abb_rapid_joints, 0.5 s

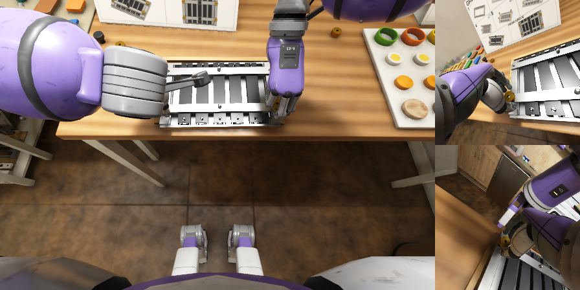R joints 112 35 -106 95 119 -94 -124, 384 -138 51, -1 1 -100, -100 -2 1, 33, tips 15 23 124, 24 71 126, 6 71 126, -10 40 66. L joints 99 43 -99 140 37 -106 121, 382 125 51, 1 -1 -100, -90 -44 0, 33, tips 15 -22 125, 24 -71 126, 7 -71 126, -10 -40 66. Torso joints 455. Base. Head 0 69. Camera 132 0 435, 36 0 -93, 0 -100 0
T_ROB_R: MoveAbsJ [112.1,34.9,-105.9,95.1,119.4,-93.8,-124.1], vmax, fine, tool0;
T_ROB_R: g_MoveTo 33.0;
T_ROB_R: Set_thumb [15.0,23.0,124.2];
T_ROB_R: Set_index [23.9,70.8,125.6];
T_ROB_R: Set_middle [6.3,71.2,125.6];
T_ROB_R: Set_ring [-9.9,40.4,66.2];
T_ROB_L: MoveAbsJ [99.1,42.5,-99.3,139.9,37.4,-106.3,121.5], vmax, fine, tool0;
T_ROB_L: g_MoveTo 33.5;
T_ROB_L: Set_thumb [14.8,-22.3,124.7];
T_ROB_L: Set_index [24.0,-70.6,125.6];
T_ROB_L: Set_middle [6.8,-71.0,125.5];
T_ROB_L: Set_ring [-9.8,-40.4,65.9];
Set_torso [455.1];
Set_base [0.0,0.0,0.0];
Set_head [-0.1,68.8];

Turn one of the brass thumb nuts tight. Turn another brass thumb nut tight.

T_ROB_R: MoveAbsJ [112.3,34.3,-106.1,95.3,118.3,-94.7,-125.6], vmax, fine, tool0;
T_ROB_R: g_MoveTo 29.7;
T_ROB_R: Set_thumb [15.0,24.9,124.2];
T_ROB_R: Set_index [23.9,66.8,125.6];
T_ROB_R: Set_middle [6.3,67.2,125.6];
T_ROB_R: Set_ring [-9.9,40.3,65.5];
T_ROB_L: MoveAbsJ [99.6,40.9,-99.5,138.9,39.6,-108.6,124.6], vmax, fine, tool0;
T_ROB_L: g_MoveTo 28.3;
T_ROB_L: Set_thumb [14.8,-26.3,124.7];
T_ROB_L: Set_index [24.0,-66.6,125.6];
T_ROB_L: Set_middle [6.8,-67.0,125.5];
T_ROB_L: Set_ring [-9.8,-40.3,65.3];
Set_base [0.1,0.0,0.0];
